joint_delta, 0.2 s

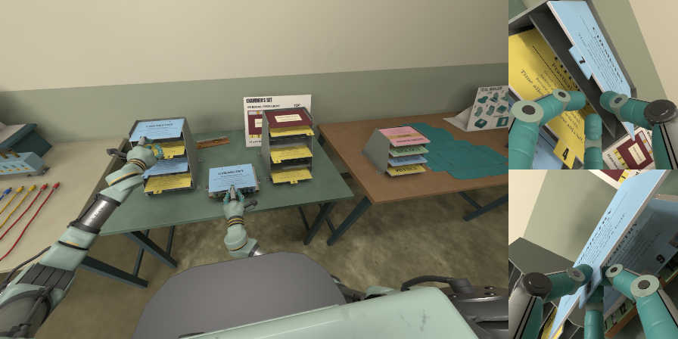R joints 13 1 -50 81 -64 -58 -74, 562 10 110, 100 0 -3, -3 0 -100, 0, tips 0 -9 146, 5 4 145, -5 4 146. L joints 35 39 -34 93 10 -44 -118, 717 320 269, 98 0 -21, 21 0 98, 17, tips 0 16 147, 14 -9 146, -15 -9 147. Torso joints 484. Base. Head -9 47. Camera 105 -11 719, 67 -11 -73, -16 -99 0

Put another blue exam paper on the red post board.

R499503500501498501503543t500531478i467479465m533479465 L500497500502499496501501i500500500m500500500 B500500500
